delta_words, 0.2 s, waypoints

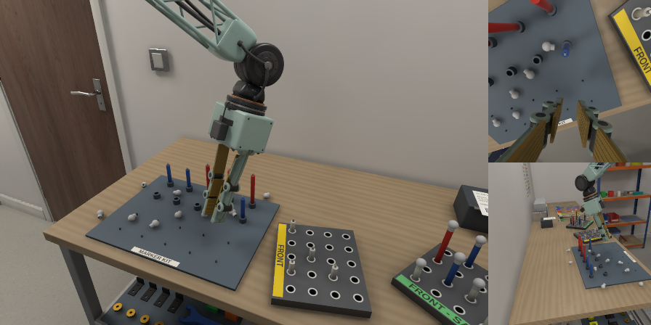R -65 443 574, -28 93 -24, 58 -4 -81, 28. Base. Camera 547, 0 48 87, 100 -1 0

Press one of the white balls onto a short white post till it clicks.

R left 50 down 4 away 25 tipnear 2 ccw 2 tipleft 5 B500500500
